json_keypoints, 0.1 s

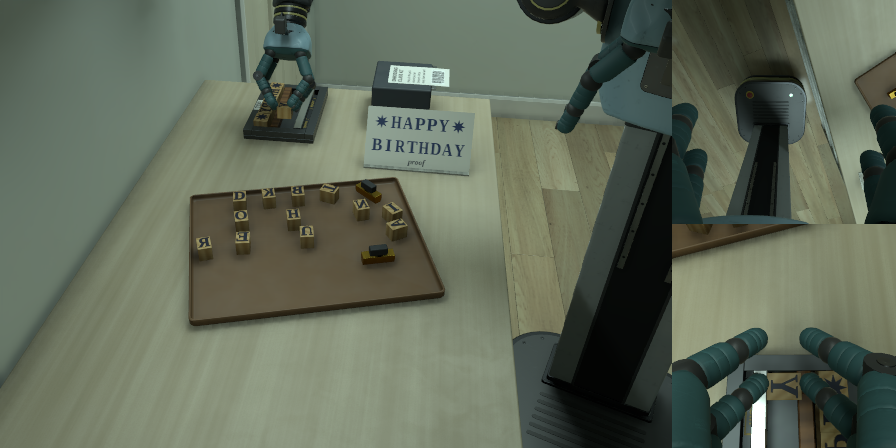R 107 -661 74, 58 22 -79, 35 -94 0, 21, tips 19 -18 131, 19 18 131, -19 19 131, -19 -19 131. L 404 -80 326, 0 0 -100, 0 -100 0, 112, tips 19 66 131, 19 -66 131, -19 -66 131, -19 66 131. Base. Camera 1010 -82 629, -70 -37 -61, -47 88 1
{"right": {"points": [37.9, -686.7, 168.5, 100.2, -641.9, 74.0, 114.5, -679.9, 74.2], "thumb": [18.7, -18.5, 131.2], "index": [18.6, 18.3, 131.3], "middle": [-18.6, 19.2, 131.2], "ring": [-18.6, -19.2, 131.1]}, "left": {"points": [404.2, -80.2, 446.4, 404.0, -145.8, 326.2, 403.9, -14.1, 326.5], "thumb": [18.6, 66.1, 131.0], "index": [18.6, -66.1, 131.0], "middle": [-18.6, -66.1, 131.0], "ring": [-18.6, 66.1, 131.0]}, "base": [0.0, 0.0, 0.000]}

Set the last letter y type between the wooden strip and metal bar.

{"right": {"points": [37.5, -684.3, 169.1, 99.9, -640.8, 74.1, 113.9, -678.8, 74.5], "thumb": [18.7, -18.6, 131.3], "index": [18.6, 18.8, 131.1], "middle": [-18.6, 12.2, 129.2], "ring": [-18.6, -12.2, 129.1]}, "left": {"points": [404.2, -79.9, 446.3, 404.1, -145.6, 326.3, 404.0, -13.9, 326.4]}, "base": [0.1, 0.1, 0.000]}
